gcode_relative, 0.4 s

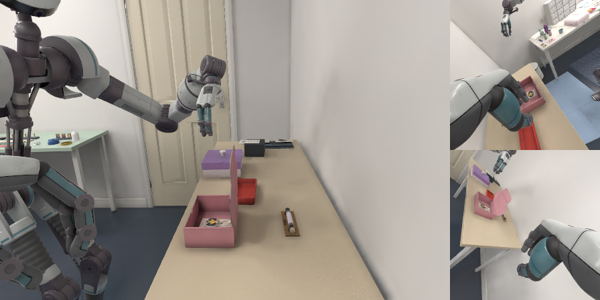R 651 -569 1089, 39 8 -92, 47 84 27, 32, tips 21 32 153, 30 84 155, 6 84 154. L 594 217 1059, 0 1 -100, -15 99 1, 32, tips 21 -32 153, 30 -84 155, 6 -84 154. Base. Camera 931 -796 1295, -25 92 -29, 97 24 -6

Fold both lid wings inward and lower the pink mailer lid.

T1 G91 G1 X-11.6 Y6.7 Z-26.5 A1.2 B-1.8 C6.7 S31.6
T2 G91 G1 X0.0 Y0.0 Z0.0 A0.0 B0.0 C0.0 S32.3
